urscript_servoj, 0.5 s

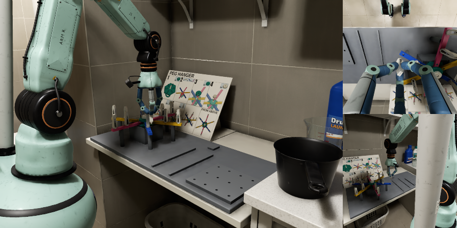R joints -8 3 120 -2 49 -50, 362 47 187, -1 -1 -100, 51 86 -1, 9, tips 0 -12 145, 11 5 146, -12 6 146. Torso joints 257. Base. Camera -288 -783 479, 65 71 -28, 73 -68 -2
servoj([-0.1337, 0.0528, 2.0926, -0.0396, 0.8535, -0.8812])
rq_move(240)
set_thumb([0.000, -0.012, 0.145])
set_index([0.011, 0.005, 0.146])
set_middle([-0.012, 0.006, 0.146])
set_torso([0.257])
set_base([0.000, 0.000, 0.0000])

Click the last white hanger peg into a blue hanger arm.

servoj([-0.1532, 0.0875, 2.1106, -0.0271, 0.7913, -0.8536])
rq_move(255)
set_thumb([0.000, 0.002, 0.138])
set_index([-0.009, -0.004, 0.133])
set_middle([0.009, -0.003, 0.133])
